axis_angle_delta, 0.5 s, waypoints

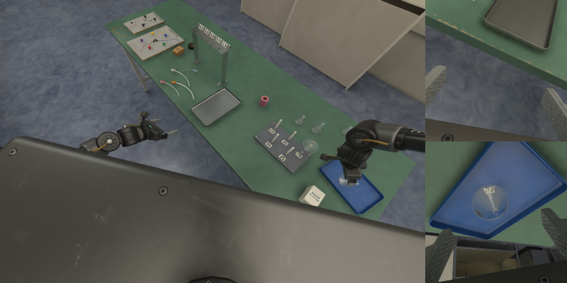R 427 -520 121, 4 -53 -85, 100 6 1, 99. L 471 343 103, 71 -37 -59, -42 -91 7, 110. Base. Camera 110 14 799, 43 10 -90, 23 -97 0

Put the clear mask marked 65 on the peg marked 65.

right position: -1.0 -1.9 -3.6; rotation: -0.99 -0.03 0.16 6.7
left position: 0.0 0.0 0.0
base: 0.0 0.0 0.0
